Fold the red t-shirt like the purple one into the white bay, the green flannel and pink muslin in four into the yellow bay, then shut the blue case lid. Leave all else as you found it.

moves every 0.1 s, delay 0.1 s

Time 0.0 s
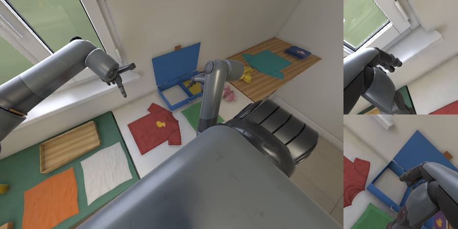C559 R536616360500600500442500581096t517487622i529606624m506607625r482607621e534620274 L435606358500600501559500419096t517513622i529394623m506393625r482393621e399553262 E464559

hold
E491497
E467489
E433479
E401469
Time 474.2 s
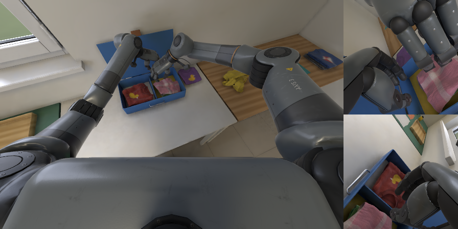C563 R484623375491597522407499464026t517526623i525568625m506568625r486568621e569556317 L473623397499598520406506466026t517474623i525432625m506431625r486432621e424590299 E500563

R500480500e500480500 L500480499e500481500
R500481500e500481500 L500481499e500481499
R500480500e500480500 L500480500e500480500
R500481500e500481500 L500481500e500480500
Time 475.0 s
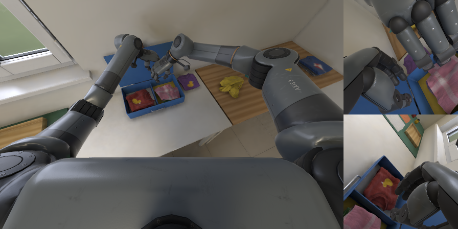C563 R485625376491597522407499465026t517526623i525568625m506568625r486568621e569556317 L473625397499598520406506466026t517474623i525432625m506431625r486432621e424590299 E500563

L500500500
hold
hold
R506499499499503500500
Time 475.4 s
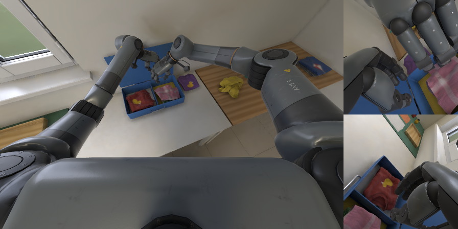C563 R485626375491597522407499464026t517526623i525568625m506568625r486568621e569557317 L473625397499598520406506466026t517474623i525432625m506431625r486432621e424591298 E500563

R514499500498507501500
R522500501497512501500
R526501502496515502500
R528502503496517502500
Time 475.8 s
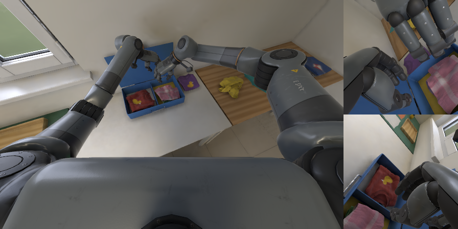C563 R490625376492598520403498474026t517526623i525568625m506568625r486568621e575556316 L473625397499598520406506466026t517474623i525432625m506431625r486432621e425591298 E500563

R526501504496517502500
R524501505495516501500
R522502506495516501500
R519502507496517500500
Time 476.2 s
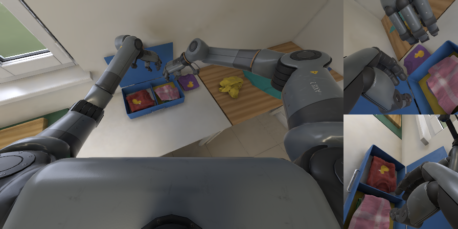C563 R502626377494599515400494500026t517526623i525568625m506568625r486568621e585554312 L473625397499598520406506466026t517474623i525432625m506431625r486432621e424591298 E500563

R518502508496517499500
R517502509496516498500
R517502510496516498500
R515502511496516498500
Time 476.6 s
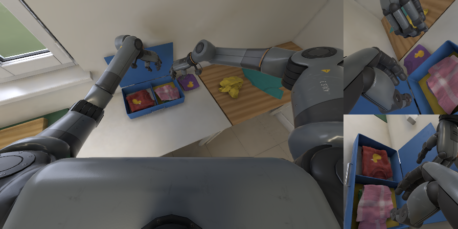C563 R510627381499600510403496525026t517526623i525568625m506568625r486568621e588551311 L473625397499598520406506466026t517474623i525432625m506431625r486432621e424591298 E500563

R514503512495516497500
R513504513496517497500
R512505513496517497500
R511505514496516497500
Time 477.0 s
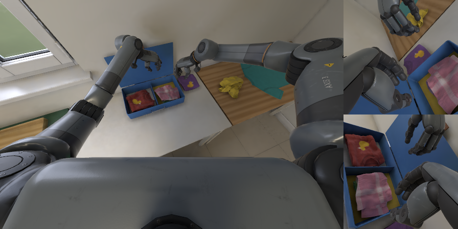C563 R516629386504600503413502549026t517526623i525568625m506568625r486568621e587547312 L473625397499598520406506466026t517474623i525432625m506431625r486432621e424591298 E500563

R509504516496516497500
R508505516496516497500
R507505516496516498500
R505504514497513498500
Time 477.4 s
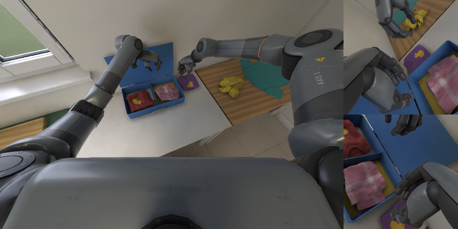C563 R521631392508600494428510569026t517526623i525568625m506568625r486568621e581544315 L473625397499598520406506466026t517474623i525432625m506431625r486432621e424591298 E500563

R503502511498509498500
R501501505
R500500501500501500500
hold
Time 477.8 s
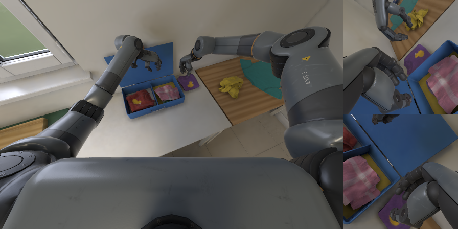C563 R523633397509599489439514578026t517526623i525568625m506568625r486568621e576545316 L473625397499598520406506466026t517474623i525432625m506431625r486432621e424591298 E500563

hold
hold
R504497496501498501500 L503500501499499500500t500498500i500502499m500502500r500502500
R510494491502497502500 L506501503t500497500i500504499m500501500
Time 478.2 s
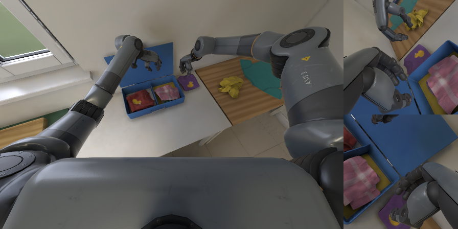C563 R523633396508599489439514578026t517526623i525568625m506568625r486568621e576545316 L473625397499598520406506466026t517474623i525432625m506431625r486432621e424591298 E500563

R517490486503495504500 L510502505498498500500t500499500i500502500m500502500
R522487483504493505500 L513502506498498500500t500496500i500502500
R524487481504492505500 L515502506497498500500t501490498i500505499m500503499
R523488481504492505500 L514502507497497500500t500501500i500499500m500501500
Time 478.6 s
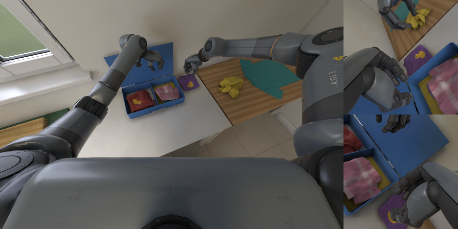C563 R530628391503600495432506573026t517526623i525568625m506568625r486568621e588542312 L478626400499599517407505463020t517471623i525435624m506434625r486434621e428589301 E500563

R522488482504493505500 L514503507497497500500
R521487482504493505500 L513503507498497500500
R522487481504492505500 L513502507498498500500
R523487481504492505500 L513503506497498500500
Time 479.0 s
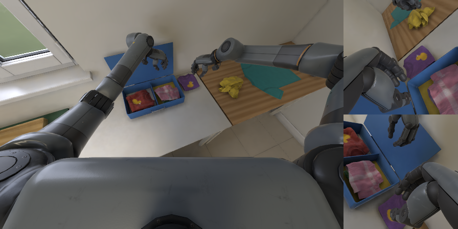C563 R540622383496600503424495564026t517526623i525568625m506568625r486568621e603542301 L484628403498599512409503459021t517472623i525434624m506434624r486434621e434586305 E500563

R523488482504493506500 L514503506497497500500
R521488483504493505500 L513502506498497500500
R517490486503494504500 L510502506498498500500
R512493490502496503500 L507502504
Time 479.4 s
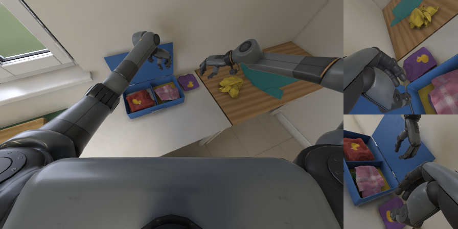C563 R549616375488599509418485555026t517526623i525568625m506568625r486568621e614544289 L490629405497600508410501456022t517473623i525434625m506434625r486434621e441581309 E500563

R505497494 L503500502
R501499498500499501500
R499500500
hold
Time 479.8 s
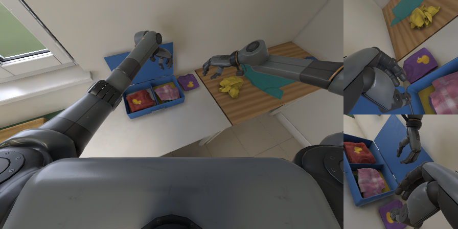C563 R552615373485598510417482552026t517526623i525568625m506568625r486568621e617544285 L491629406497600507411501455022t517473623i525434625m506434625r486434621e444579310 E500563

R500501500 L500501500
R500504500e499502501 L501504500e501503500
R500510500e500508501 L501509500e500509500
R500516500e500516500 L500516500e500517500
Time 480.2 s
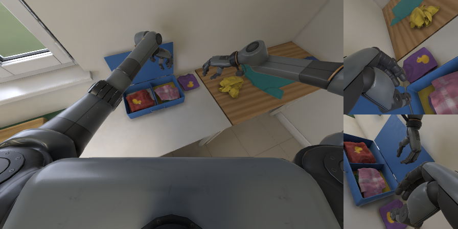C563 R551616373485598510416482552026t517526623i525568625m506568625r486568621e617544285 L491629406497600507411501455022t517473623i525434625m506434625r486434621e444579310 E500563

R500522500e500522500 L499522500e500521500
R500526500e500524501 L500527500e502521500
R500524500e499522501 L500524500e501520500
R500520500e500520500 L500519500e500520500
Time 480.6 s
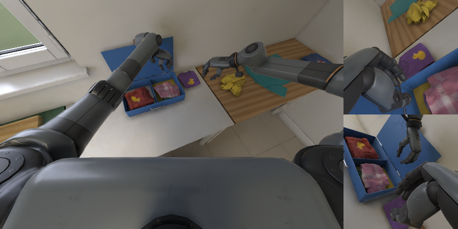C563 R551617373485598509416482552026t517526623i525568625m506568625r486568621e617544285 L491631406497600507411501455022t517473623i525434625m506434625r486434621e444578310 E500563

R500518500e500520500 L500518500e500520500
R500518499e500520500 L500519499e500520500
R500519500e500519500 L500519500e500519500
R500519500e500519500 L500519500e500519500
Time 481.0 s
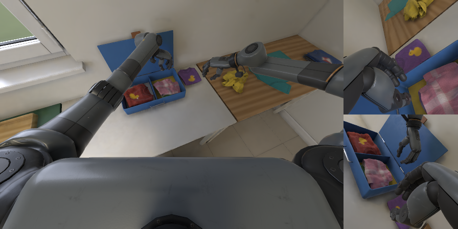C563 R552617373485598509417482552026t517526623i525568625m506568625r486568621e617544285 L491631406497600507411501455022t517473623i525434625m506434625r486434621e444578310 E500563

R500519500e500519500 L500519500e500519500
R500519500e500519500 L500519500e500519500
R500518500e500519500 L500518500e500520500
R500517500e500519500 L500517500e499520500
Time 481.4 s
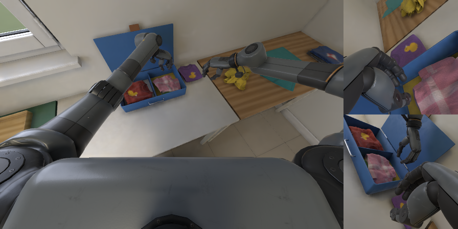C563 R551617373485598510417482552026t517526623i525568625m506568625r486568621e617544285 L491631406497600507411501455022t517473623i525434625m506434625r486434621e444578310 E500563

R500514500e500517499 L500514500e498520500
R500508499e500510500 L500507500e498513500
R499502499e500502500
Re500500501
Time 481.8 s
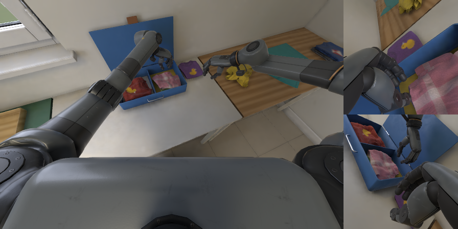C563 R552615373485598510417482552026t517526623i525568625m506568625r486568621e617544284 L491629406498600507411501455022t517473623i525434625m506434625r486434621e444579310 E500563

hold
hold
hold
L500504500
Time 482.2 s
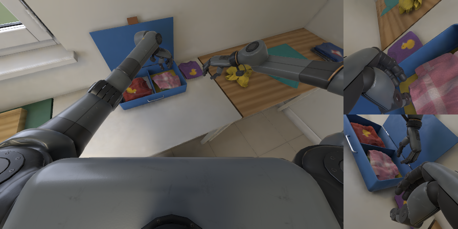C563 R551615373485598510417482552026t517526623i525568625m506568625r486568621e617545285 L491629406497600507411501455022t517473623i525434625m506434625r486434621e444579310 E500563

L500507499
L500510499
L500512500
L500514500499499500500
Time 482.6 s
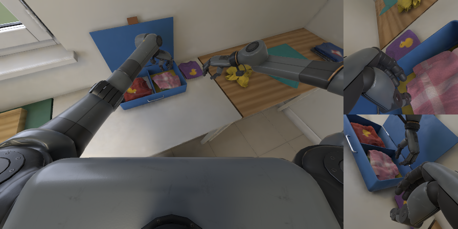C563 R551615373485598510417482552026t517526623i525568625m506568625r486568621e617545285 L491633406498600507411501455022t517473623i525434625m506434625r486434621e445579310 E500563

L500513500
L500511500
L500508500
L500504500
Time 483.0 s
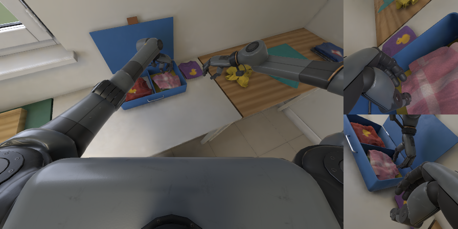C563 R551616373485598510417482552026t517526623i525568625m506568625r486568621e617545285 L491638406498600506411500454022t517473623i525434625m506434625r486434621e447579310 E500563

hold
hold
L499502500
L499504500
L501506499501500499500
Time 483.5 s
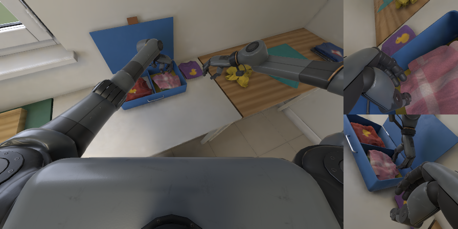C563 R551616373485598510417482552026t517526623i525568625m506568625r486568621e617545285 L491639406497600506411500454022t517473623i525434625m506434625r486434621e448579310 E500563

L501508499
L500509499501500499500
L500508500501501498500
L500507500
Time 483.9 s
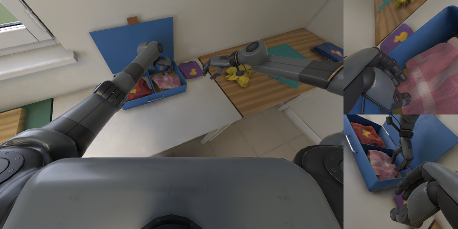C563 R551616373485598510417482552026t517526623i525568625m506568625r486568621e617545285 L492642406499600507411502454022t517473623i525434625m506434625r486434621e448580310 E500563

L501504500
hold
hold
hold
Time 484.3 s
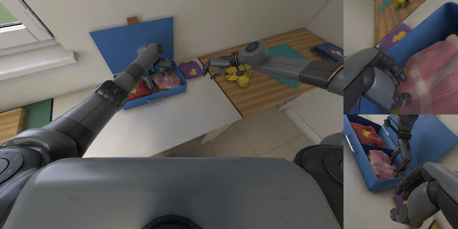C563 R551616373485598510417482552026t517526623i525568625m506568625r486568621e617545285 L492644406500600508411504455022t517473623i525434625m506434625r486434621e449579310 E500563

Lt500496500i500504500m500505500r500505500
hold
Li500505500m500505500
Lt500497500i500505500m500505500r500505500
Lt500497500i500505500m500505500r500505500
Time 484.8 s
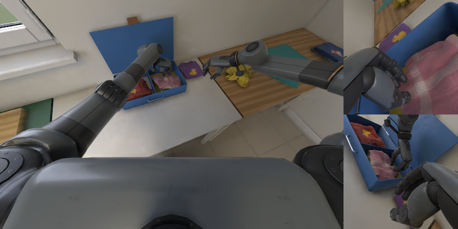C563 R551616373485598510417482552026t517526623i525568625m506568625r486568621e617545285 L492644406500600508411503455015t517470623i525437625m506439625r486438621e449579310 E500563

Lt500497500i500505500m500505500
Lt500496500i499505500m500505500r500505500
Li499506500m500505500r500505500
Lt500496501i499506500m500505500r500505500
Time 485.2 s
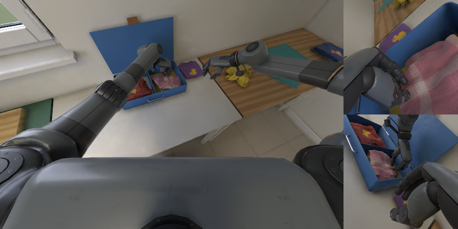C563 R551616373485598510417482552026t517526623i525568625m506568625r486568621e617545285 L492644406500600508411504455006t517467623i524443625m506445625r487444621e449579310 E500563

Lt500496500i499506499m500506499r500505500
Lt500495500i499507499m500505500r500505500
Lt500494500
Lt500495500
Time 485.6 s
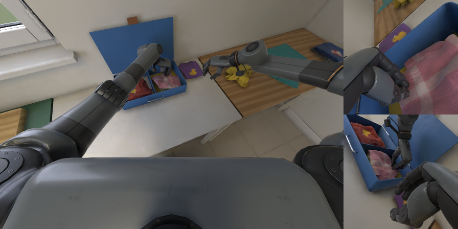C563 R551616373485598510417482552026t517526623i525568625m506568625r486568621e617545285 L492644406500600508411504455000t517462624i524449625m506451624r487450621e449579310 E500563

Lt500493499
Li500501500r500501500
Lt502485494i499508497m500505497
Lt503474489i499515494m500508496
Lt505467484i498520491m500510494
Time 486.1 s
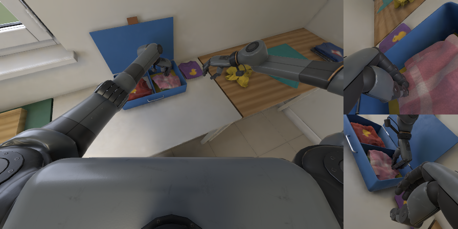C563 R551616373485598510417482552026t517526623i525568625m506568625r486568621e617545285 L492644406500600508411503455000t517460624i524449625m506452625r487452621e449579310 E500563

hold
hold
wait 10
L500498500
L500495499
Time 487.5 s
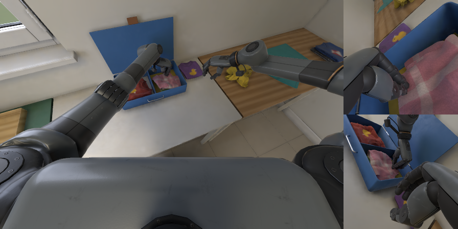C563 R551616373485598510417482552026t517526623i525568625m506568625r486568621e617545285 L492644406500600508411504455000t515457623i524451625m506452625r487453621e449579310 E500563

L499492499
L500489498
L500488498
L500488499
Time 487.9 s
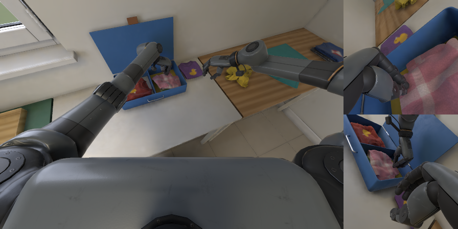C563 R551616373485598510417482552026t517526623i525568625m506568625r486568621e617545285 L492641406500600508411503455000t515457623i524451625m506452625r487453621e447581309 E500563

L500488499
L501489499t501501500i500498500m500497499r500496500
L500491499
L500493499
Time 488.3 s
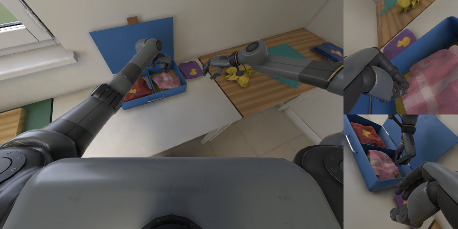C563 R551616373485598510417482552026t517526623i525568625m506568625r486568621e617545285 L492636405500600508411503455000t516457623i524450625m506451625r487452621e444582308 E500563

Lt502489497i499507498m500502499
Lt502491497i500506498
Lt501497499i500503499m500501500
Lt500501500i500501499m500501500
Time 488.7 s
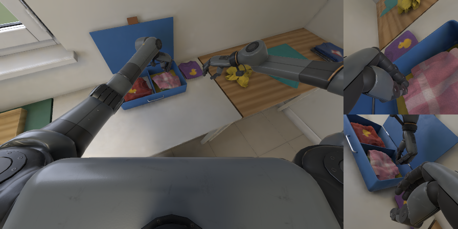C563 R551616373485598510417482552026t517526623i525568625m506568625r486568621e617545285 L492634405500600508411503455000t516457623i524448626m506449625r487449621e444582308 E500563

Li500499500m500499500
hold
Lm500499500
Lm500501500
Lt501498499
hold
Li500498500
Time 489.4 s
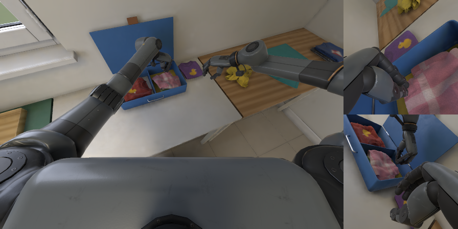C563 R551616373485598510417482552026t517526623i525568625m506568625r486568621e617545285 L492634405500600508411503455000t515460624i524450625m506449625r487449621e444582308 E500563

Lt501497499i500498500
hold
hold
Li500498500
Li500498500
Li500498500
Li500498500
Li500498500
Li500498500
Li500498500
Li500498500
Lt500497499i500498500
Li500498500
Li500498500
Li500498500
Li500498500
Li500498500
Li500498500
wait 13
Li500497500
Li500497500
hold
hold
Li500498500
hold
hold
hold
hold
Li500497500
Li500497500
Li500497500
hold
hold
Li500498500
hold
hold
Li500497500
Li500497500
Li500497500
hold
hold
hold
hold
hold
hold
Li500498500
hold
hold
Li500497500
Li500497500
Li500497500
hold
hold
hold
hold
hold
hold
hold
hold
hold
Li500498500
hold
hold
Li500497500
Li500497500
Li500497500
hold
hold
hold
hold
hold
hold
hold
hold
hold
hold
Li500498500
hold
hold
Li500497500
Li500497500
Li500497500
Li500497500
hold
hold
Li500498500
hold
hold
hold
Li500497500
Li500497500
Li500497500
Li500497500
Li500497500
hold
Li500498500
hold
hold
Li500497500
Li500497500
Li500497500
Li500497500
Li500497500
hold
Li500498500
hold
hold
Li500497500
Li500497500
Li500497500
Li500497500
hold
hold
Li500498500
hold
hold
Li500497500
Li500497500
Li500497500
Li500497500
Li500497500
hold
Li500498500
hold
hold
Li500497500
Li500497500
Li500497500
Lt500498499r500499500
L500502500t500504499i501491501m500495500r499494500
L500504500t500514500i502482501m500487500r499490500
L500506500t500519500i502478501m500483501r498482500
L499508500t501516500m500489499
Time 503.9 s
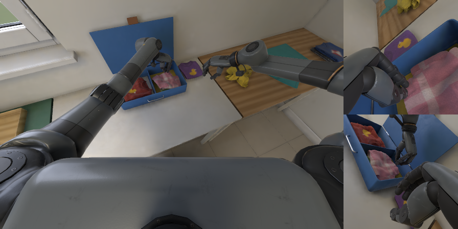C563 R551616373485598510417482552026t517526623i525568625m506568625r486568621e617545285 L492635405500600508411503455003t515464623i524444626m506445625r487444621e444582308 E500563

L499509501t501508500i501491499m500491500
L499510501r500496500
L500509501
L500509500i500500499m500498500
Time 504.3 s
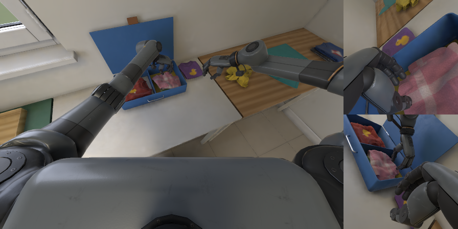C563 R551616373485598510417482552026t517526623i525568625m506568625r486568621e617545285 L492639405500600508411503455033t516479623i526428625m506431625r485429621e446581309 E500563

L500509500t501499500
L499509500i500501500
L499509500i500501500
L500509501
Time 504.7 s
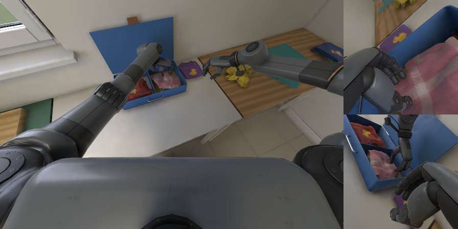C563 R551616373485598510417482552026t517526623i525568625m506568625r486568621e617545285 L492643406500600508411504455033t516478623i526428625m506429625r485429621e448581309 E500563

L500507501
L500505500
Lt500499501
R500500500
